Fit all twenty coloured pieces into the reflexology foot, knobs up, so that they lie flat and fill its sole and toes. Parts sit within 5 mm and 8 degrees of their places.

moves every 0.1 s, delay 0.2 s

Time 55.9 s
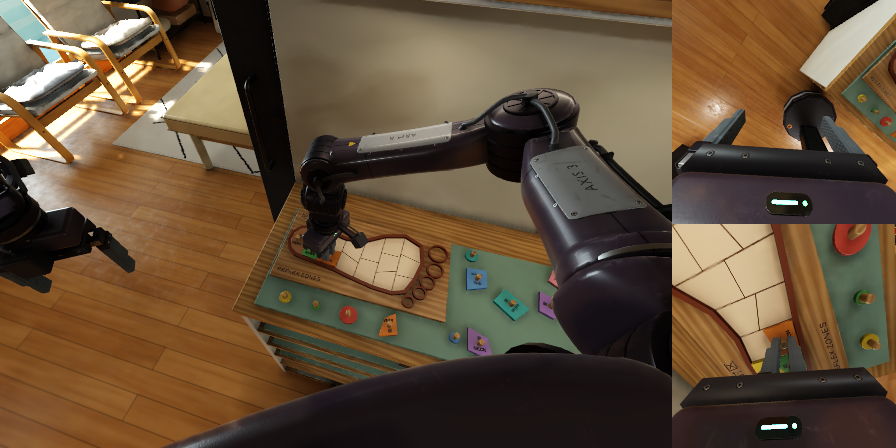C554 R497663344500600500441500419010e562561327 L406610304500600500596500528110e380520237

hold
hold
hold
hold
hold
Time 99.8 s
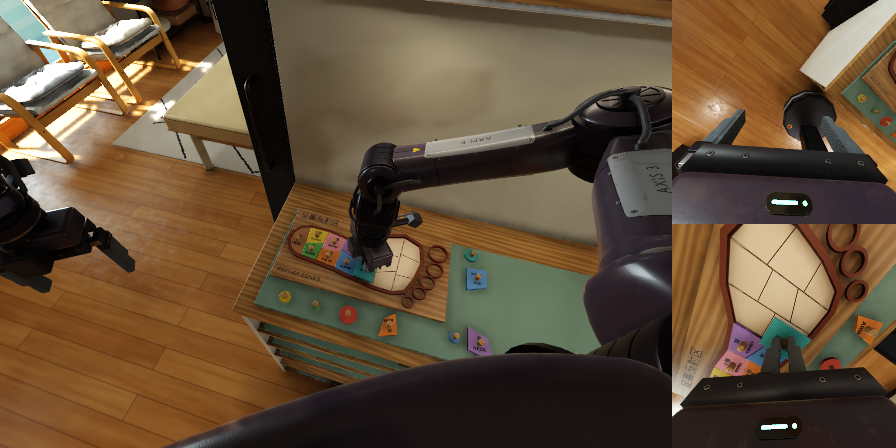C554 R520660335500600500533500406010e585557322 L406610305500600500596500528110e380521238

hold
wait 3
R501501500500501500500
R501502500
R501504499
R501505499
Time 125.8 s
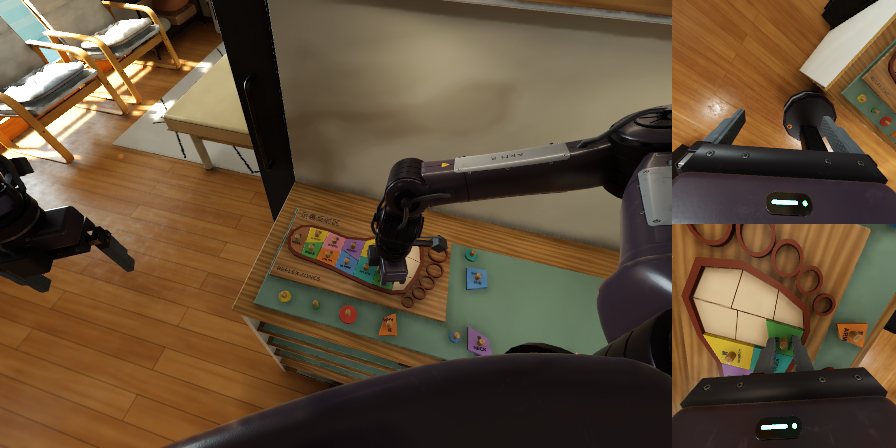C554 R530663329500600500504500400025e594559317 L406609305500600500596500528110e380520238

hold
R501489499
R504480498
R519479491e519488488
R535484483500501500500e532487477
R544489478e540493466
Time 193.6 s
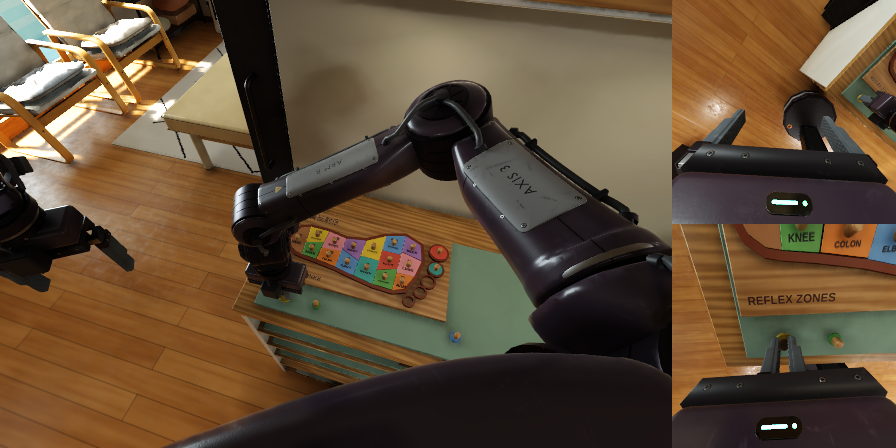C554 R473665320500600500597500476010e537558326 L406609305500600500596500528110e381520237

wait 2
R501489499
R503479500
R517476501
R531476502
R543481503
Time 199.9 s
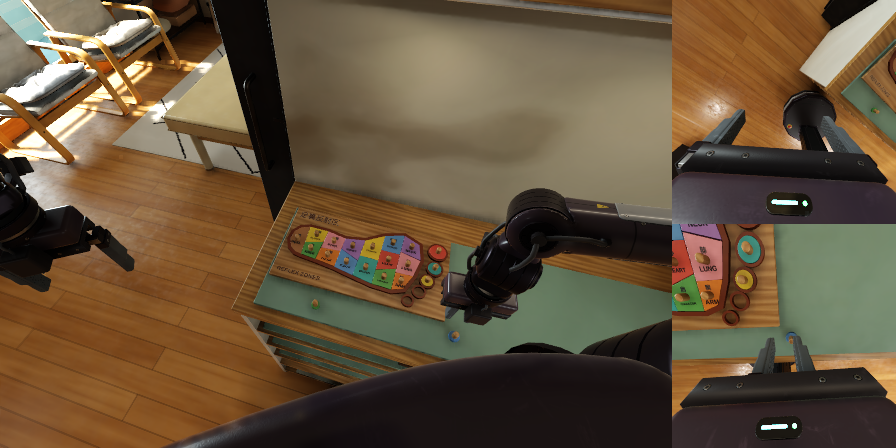C554 R564652299500600500597500476025e627554273 L406609305500600500596500528110e380520238

R501502498
hold
hold
R500508498
R500517498
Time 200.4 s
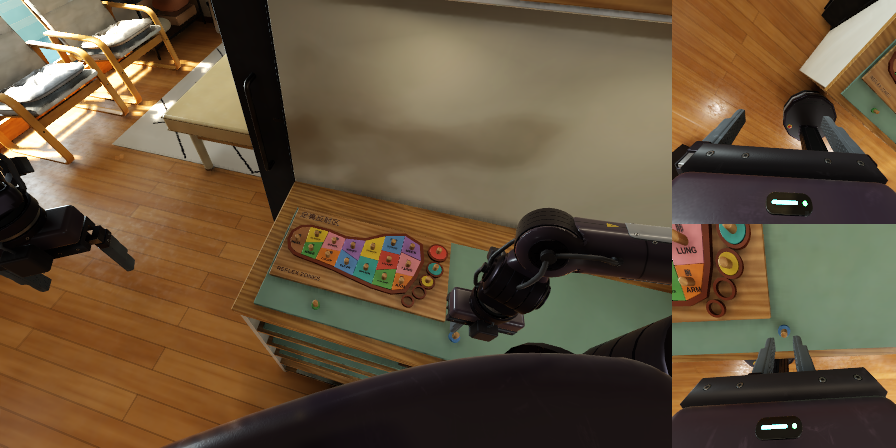C554 R565655297500600500597500476025e627554272 L406609305500600500596500528110e380520238

R500520499
R500519500
R500513500
R500507499
hold
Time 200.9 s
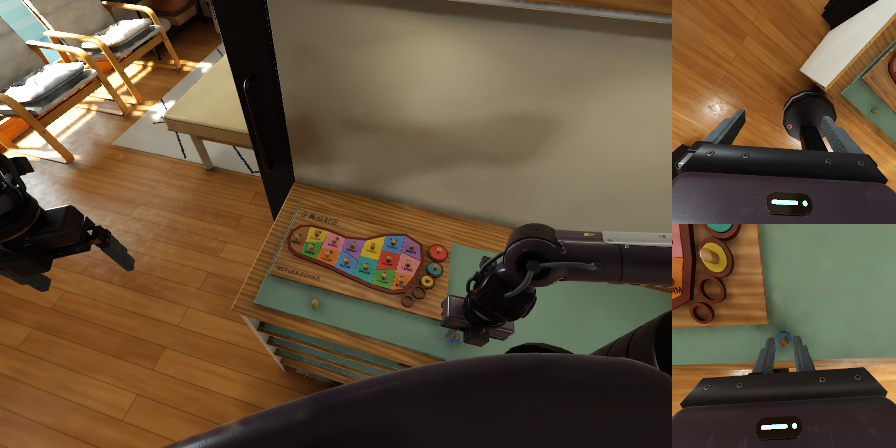C554 R565664297500600500597500476025e625555278 L406609305500600500596500528110e380520238

R500500498
hold
hold
R500500499500500500475
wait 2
R500499499
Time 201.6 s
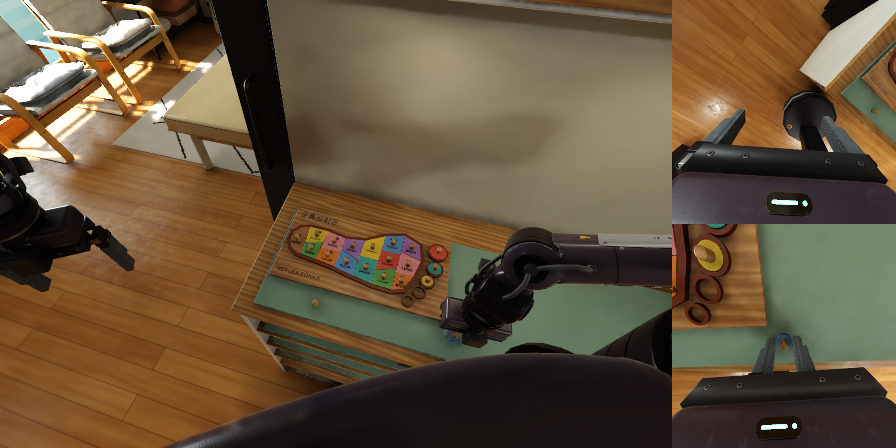C554 R565665297500600500597500476020e625555278 L406609305500600500596500528110e380520238

hold
hold
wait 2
R500491499
R499482500
R495476507
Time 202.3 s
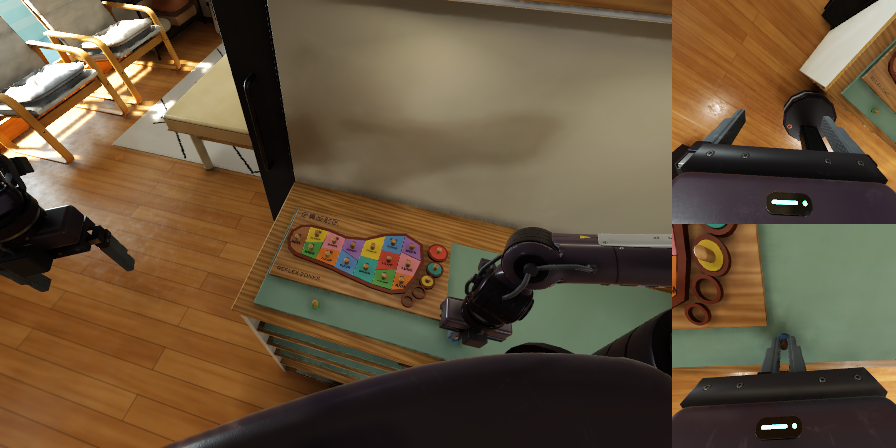C554 R565663296500600500597500476010e626554277 L406609305500600500596500528110e380520238

R490474516
R483478526
R478484534
R475491538
R476498537
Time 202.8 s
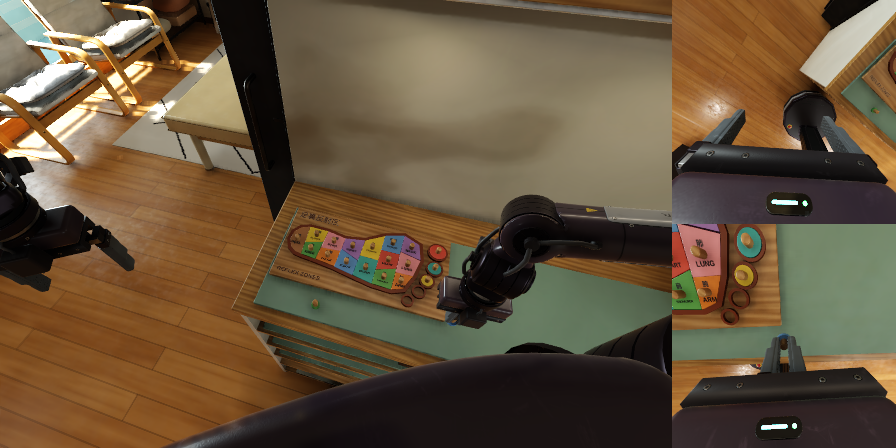C554 R559652306500600500597500476010e622554287 L405609305500600500596500528110e380520239

R482509527
R490517515
R496518505
R500514500
R501508499
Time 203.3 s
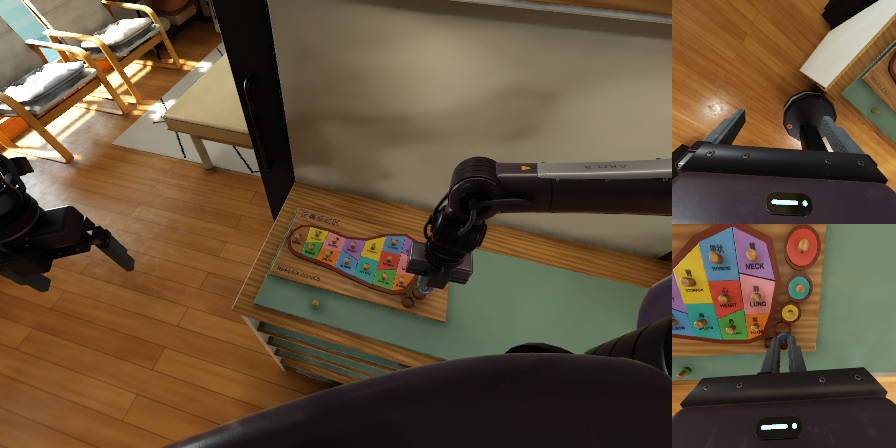C554 R550656320500600499597499476010e613555301 L406609305500600500596500528110e380520237

hold
hold
hold
hold
hold
hold
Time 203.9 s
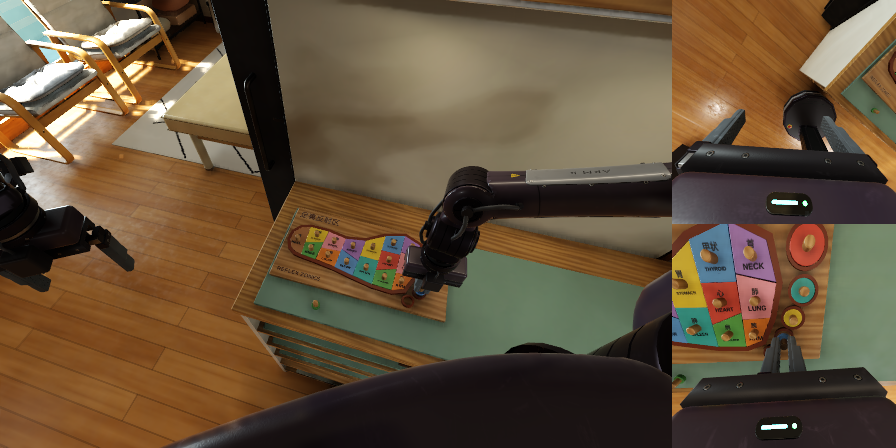C554 R550659321500600500597500476010e612556301 L406609305500600500596500528110e380520238

R500501500
R500502500
R500503499
R500503499
R501503499
R501503499
hold
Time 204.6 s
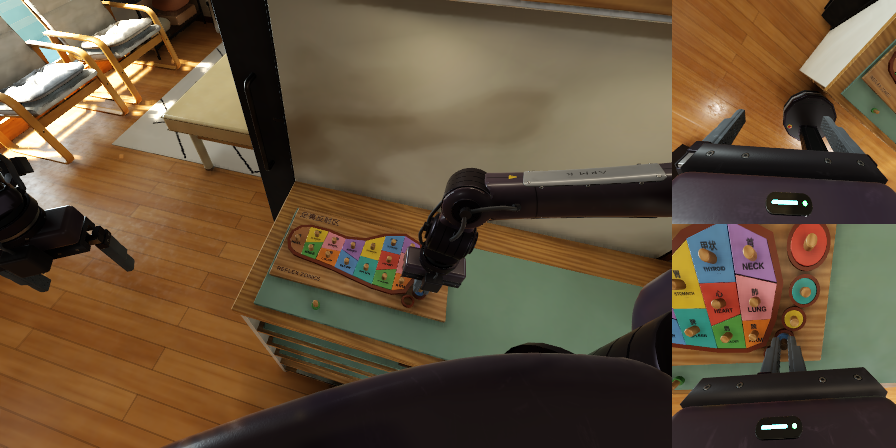C554 R550661321500600500597500476010e612556302 L406609305500600500596500528110e380520238

R500500499
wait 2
R500501499
R500502499500500500515
R500502499
hold
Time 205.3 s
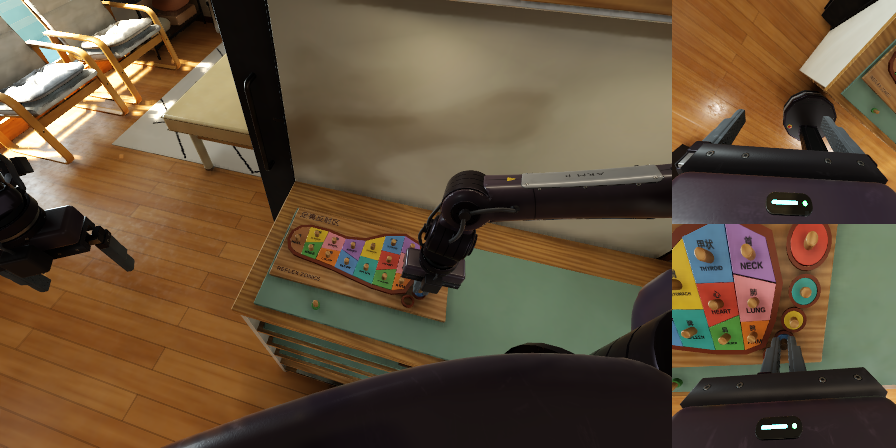C554 R550662321500600500597500476010e611557302 L406609305500600500596500528110e380520238

hold
hold
hold
R500497499
R500487499
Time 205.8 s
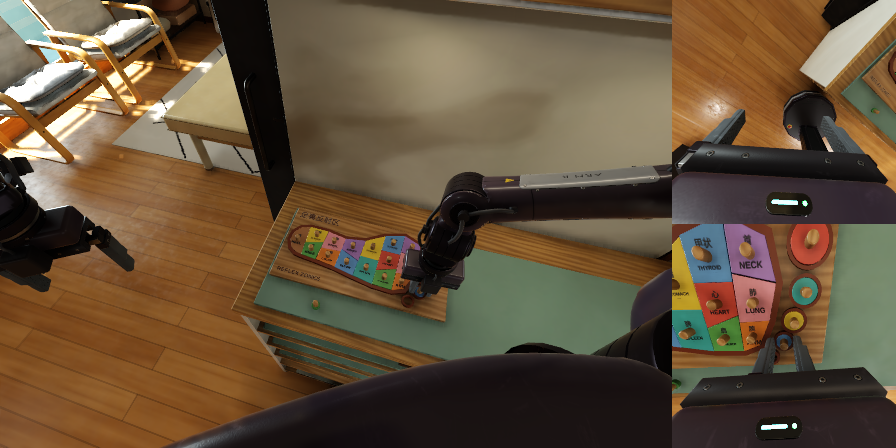C554 R550663321500600500597500476025e611557302 L406609305500600500596500528110e380520238

R496477499
R481475497
R463479495
R451486494500500500500e460497537
R446491493
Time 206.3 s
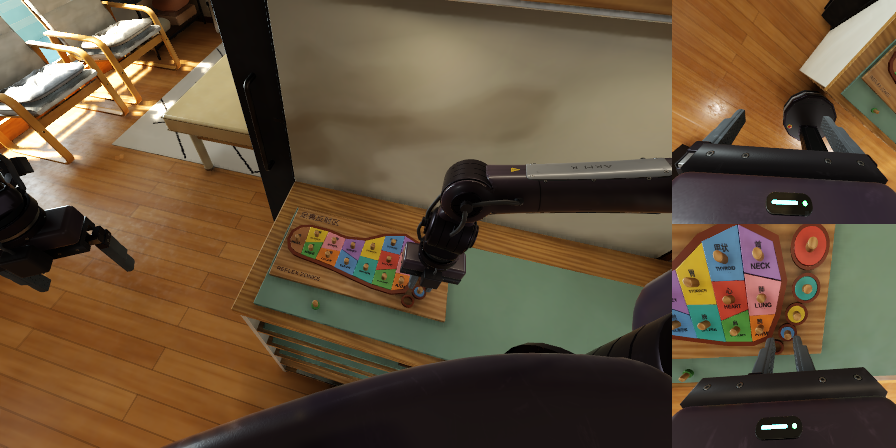C554 R543654320500600500597500476025e607555307 L406609305500600500596500528110e380520238

R445495493
R445497491e444498531
R446499491e441494526
R447501493e442498519
R451504494
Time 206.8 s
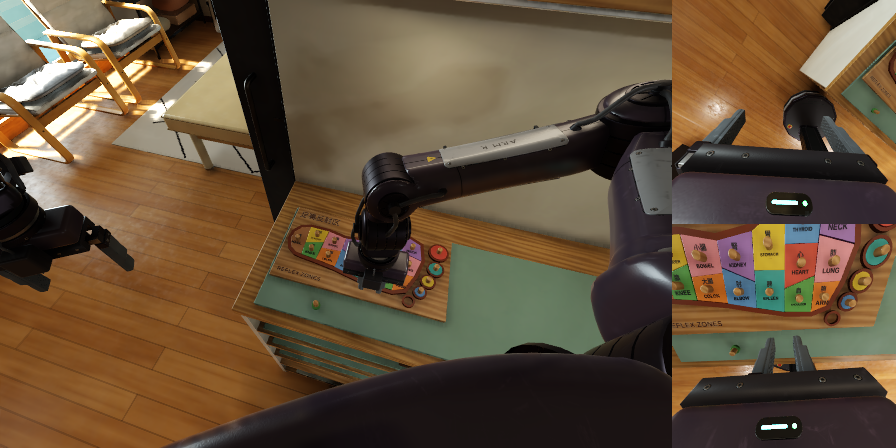C554 R514650317500600500597500476025e578553325 L406609305500600500596500528110e380520237

R458506495
R472508496
R484508497
R494505498
hold
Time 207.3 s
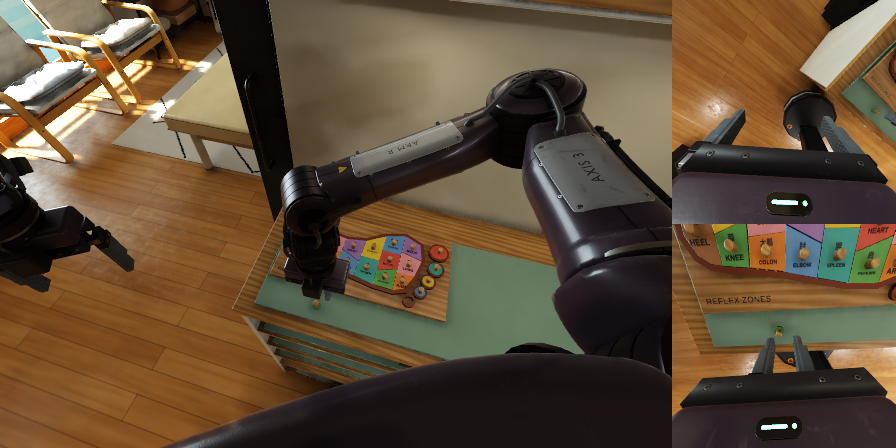C554 R492653314500600500597499476025e558557328 L406609305500600500596500528110e381520237

hold
hold
hold
hold
hold
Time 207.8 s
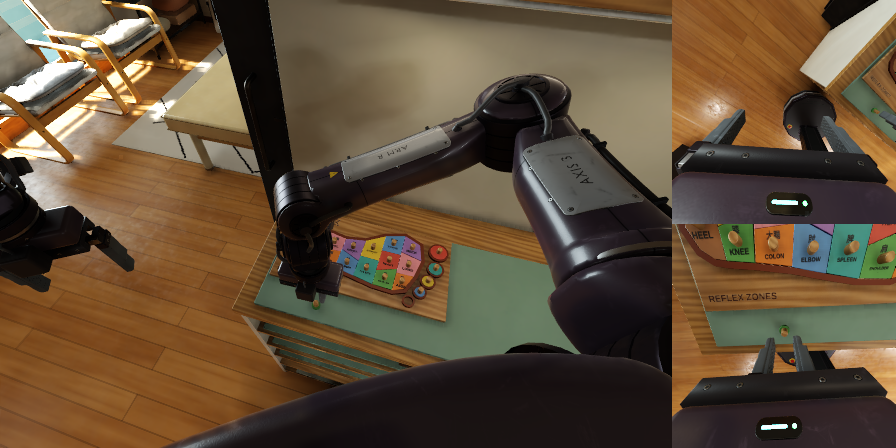C554 R491654314500600500597500476025e557557328 L406609305500600500596500528110e380520237

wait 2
R502509499
R502518499
R502520500
R501518500
R501513500
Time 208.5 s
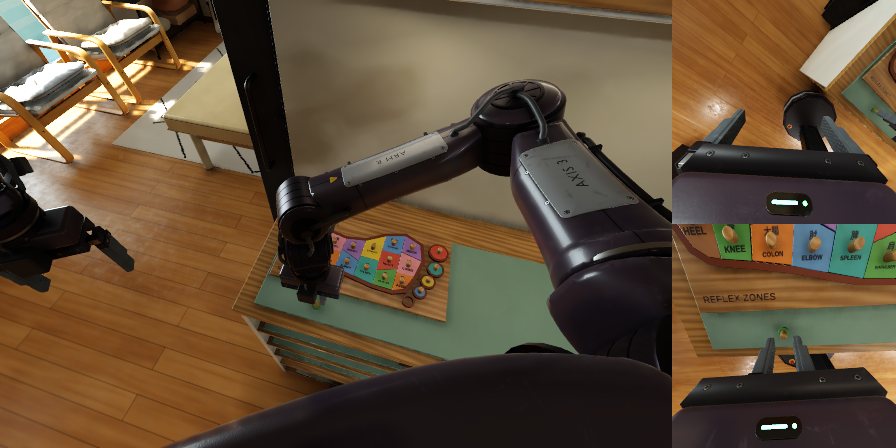C554 R491660314500600500597500476025e557561328 L406609305500600500596500528110e380520238

R501508499
hold
hold
hold
R501500499500500500475
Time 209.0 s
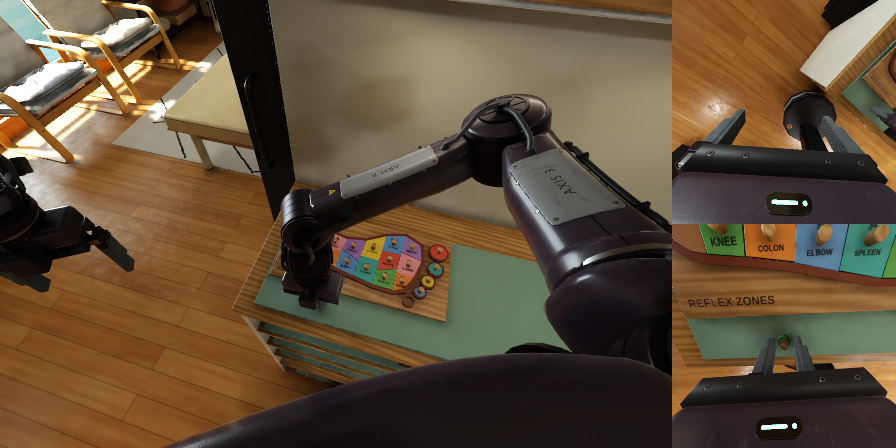C554 R491665314500600500597500476025e556563328 L406609305500600500596500528110e380520237

hold
hold
hold
hold
hold
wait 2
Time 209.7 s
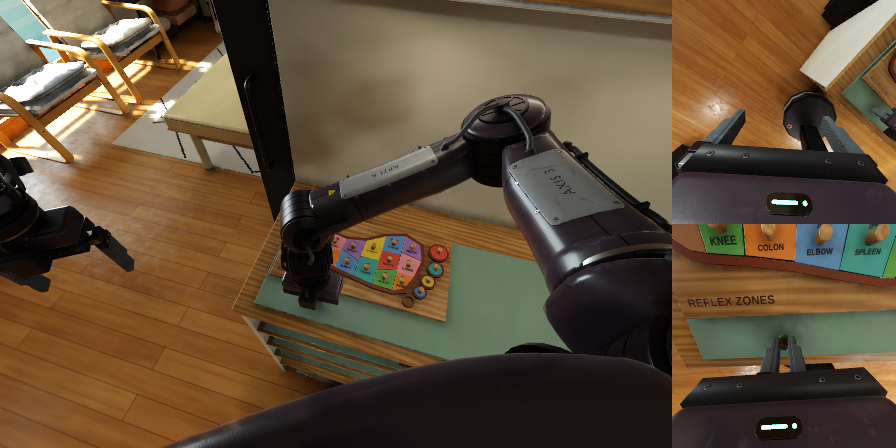C554 R491665314500600500597500476010e556563328 L406609305500600500596500528110e380520237

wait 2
R502490499
R503481499
R512475500
R523474500
R535478501e536481498
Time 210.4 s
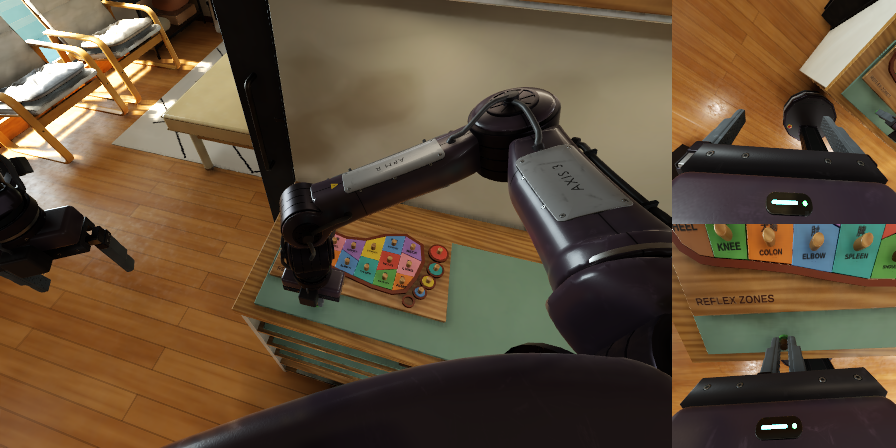C554 R495657314500600500597500476010e560560328 L406609305500600500596500528110e381520237

R544484501
R548489500
R549493500
R549495501
R549498501
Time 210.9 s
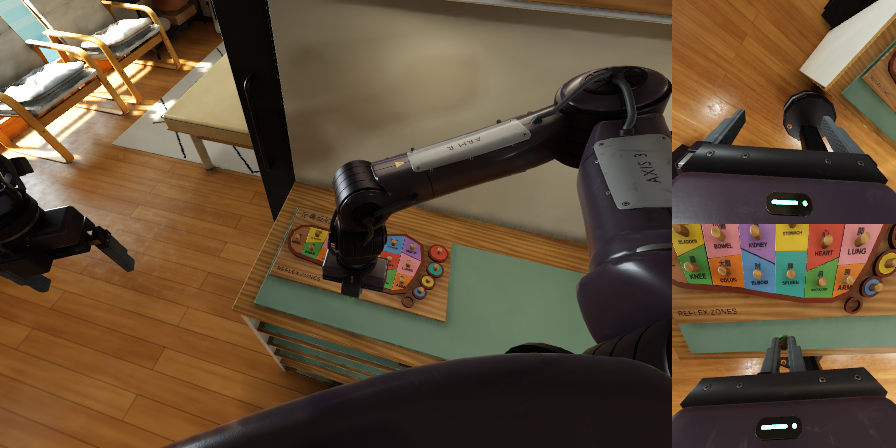C554 R516650315500600500597500476010e584553323 L406609305500600500596500528110e380520237

R549501501
R546505500
R535513500e526500478
R522520500e512505488
R509520501e502507498
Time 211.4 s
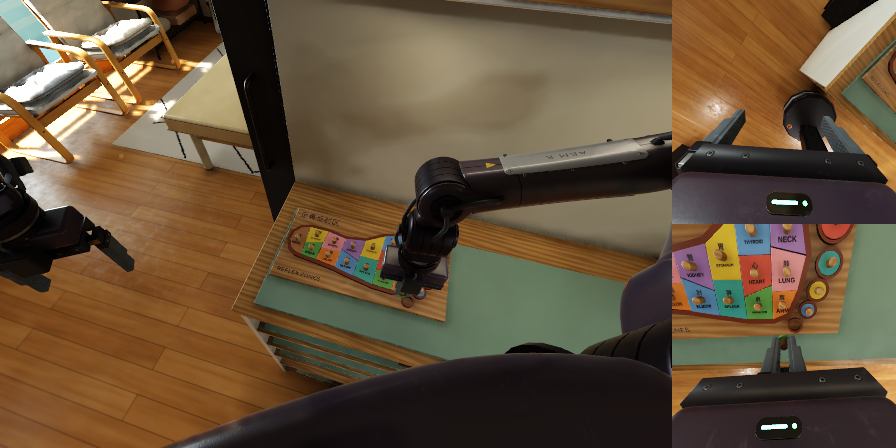C554 R541654316500600500597500476010e606553308 L406609305500600500596500528110e380520238

R502515499e497506502
R500507499e497502503
hold
hold
hold
